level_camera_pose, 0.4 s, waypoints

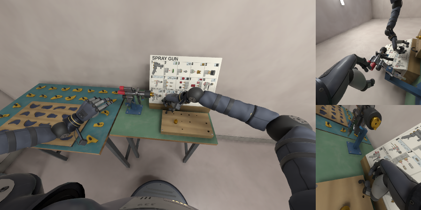R 63 506 432, -13 99 5, -70 -13 70, 7, tips 17 31 107, 18 63 108, 6 43 74, -10 41 66, -21 39 60. L -260 402 375, 49 26 83, -62 78 12, 30, tips 15 -25 125, 24 -70 125, 6 -69 126, -10 -40 66, -21 -40 59. Base. Camera 1392, 0 74 67, 100 0 0
R516627358487599505430487570007t500500500i500500500m500500500r500500500l500500500 L435601344549526583438578512030t500500500i500500500m500500500r500500500l500500500 B500500500

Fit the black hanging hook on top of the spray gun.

R516628358488599505430488570008l500500499 L435601344549526583438578512029
